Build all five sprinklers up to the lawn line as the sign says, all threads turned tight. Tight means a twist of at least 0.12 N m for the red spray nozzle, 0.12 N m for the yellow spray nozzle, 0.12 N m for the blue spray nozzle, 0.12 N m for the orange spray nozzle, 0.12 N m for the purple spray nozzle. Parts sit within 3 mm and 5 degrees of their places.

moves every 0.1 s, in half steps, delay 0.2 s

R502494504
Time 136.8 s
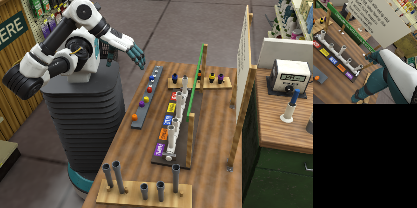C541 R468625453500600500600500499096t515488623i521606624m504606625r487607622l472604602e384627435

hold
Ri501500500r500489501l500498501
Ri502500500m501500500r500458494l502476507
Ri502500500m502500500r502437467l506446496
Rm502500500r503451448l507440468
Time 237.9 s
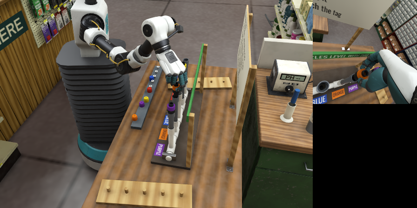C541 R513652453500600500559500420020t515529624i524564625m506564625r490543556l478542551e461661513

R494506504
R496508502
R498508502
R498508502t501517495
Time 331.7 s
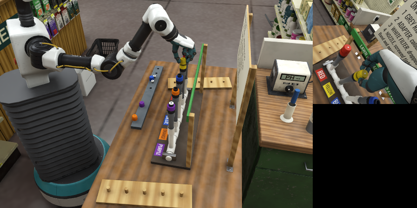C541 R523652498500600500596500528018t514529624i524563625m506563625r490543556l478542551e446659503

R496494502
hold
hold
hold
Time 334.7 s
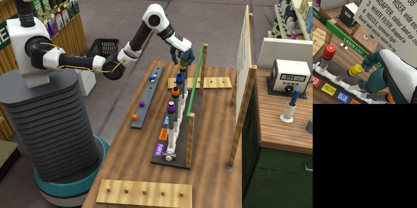C541 R524651493499600500599501484025t514526624i523565625m507567625r490543556l478542551e447659509

R494498526500496498500t502501500
R498498528500496498500t505502500i501504501m500501500r500500503
R510498528500496500500t506503500l501500501
R512498526500496500500t507505500r500499501
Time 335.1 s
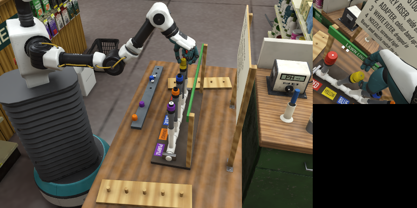C541 R525651497499600500599501487031t511522624i523567625m507569625r490542559l478540554e447658511

R484498526500496498500t505508499r500499501
R452498525500496498500t503510499
R456496505t500503500r500499502l500500501
R482494482502496500500t498499500r500500502l500500502
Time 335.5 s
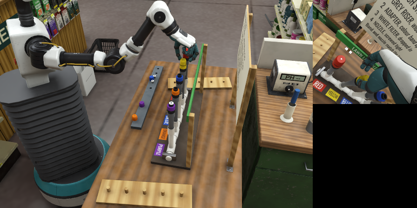C541 R523651503500600499599500489025t517527624i524568625m507568625r490542560l479540555e447662513

R498494464r500500502
R493496456500498500500t498498500m499495498r500500502l500500502
R483496458500498500500
R484496468500496500500m499496499r500499501
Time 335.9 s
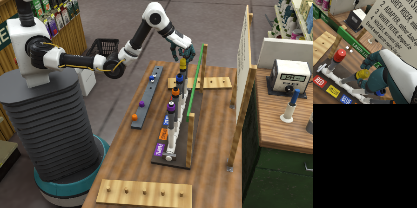C541 R521651497500600500600500491029t515526624i525570625m507571626r490541563l478540557e447662508

R514496486i498495499m500500501l501499500
R546496505500496500500i498492499
R538496520498496500500i499496499m500501500
R508498524498496500500i501500500r500500501l500500501
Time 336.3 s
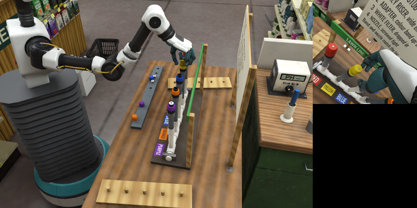C541 R526651494499600501600501494027t514525624i523567625m506568626r490540564l479539558e447659507

R492498526t502502500
R496498528500496500500t505503500i500502501
R506498528
R508498526500496498500t506506500
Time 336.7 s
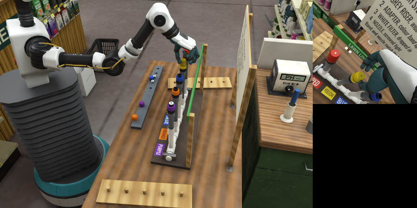C541 R525651497499600500600501496031t511521625i524568625m506568625r490540565l479539558e447658510

R480498524t505508499
R450498519500496500500t503509499
R458496501t500503499
R486494480502498500500t498499500r500500501l500500501
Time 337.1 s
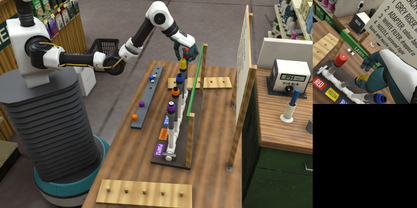C541 R522652503499600499600501498026t517527624i523569626m506568625r490540565l478539558e447662511

R500494466502498500500t498497500
R497496456500496500500m499495499
R487496458
R486496466500498500500t499500500i500498499m500496499
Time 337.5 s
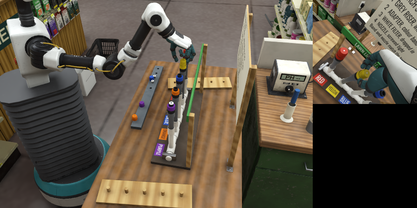C541 R521651497499600500600501501030t516525624i524570626m506570626r490540566l478539559e446662506

R516496488500498500500i499494499m501500500
R546496509500496500500i499492498m500501500
R536496526i500496499
R506496526498496500500i501500500
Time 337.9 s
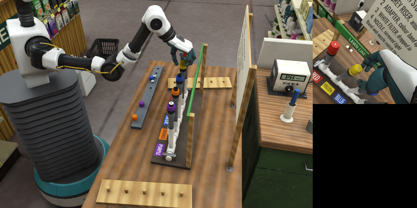C541 R525651493499600500600501502027t515525624i523568625m506568625r490540566l478539559e447658506

R490496524i500502501
R494496528500496498500t505503500
R504498528
R506498526500496500500t506506500
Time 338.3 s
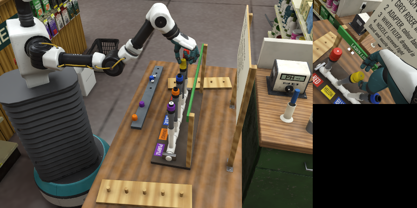C541 R525651498499600500600501505032t512521624i524569626m506568625r490540566l478539559e447658509

R480498522
R450498517t502509499
R456496499500498498500t500503500
R486494480502496498500t498499500
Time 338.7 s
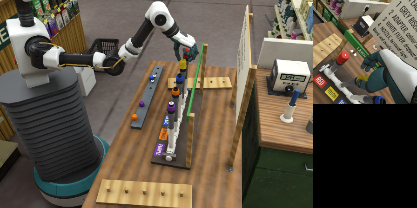C541 R522652502499600499600501506026t517527624i523569626m506568625r490540566l478539559e447662509

R502494464502496500500
R501496456500496502500t498498500m500495499
R491496456
R490496466500498500500m500496499
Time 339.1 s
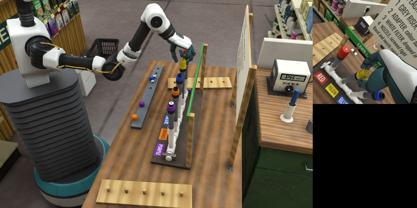C541 R521651496499600500600501510030t515526624i524572626m506569625r490540566l478539559e446662504

R516496490500498500500i499494499m500499500
R544496511500498500500i499491498m500501500
R534496526500496500500
R504498524i501500500
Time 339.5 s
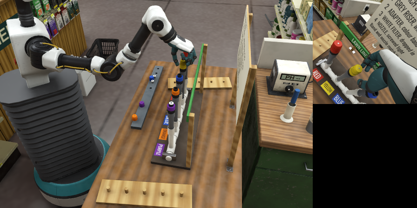C541 R525651494499600501599501511027t515525624i524568625m506567625r490540566l478539559e447657505

R488498524498496498500t502502500i500502501
R492498528t505502500
R500496532500496500500t507501500
R502496534t510501500
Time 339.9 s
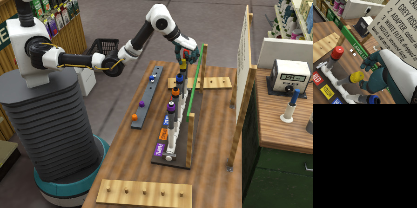C541 R525652497499600499599501513028t508525624i524568626m506568625r490540566l478539559e447658507

R474496530502496500500t514503500
R446496525t517506500
R458498505500498498500t513507500
R492496480500498500500t499501500
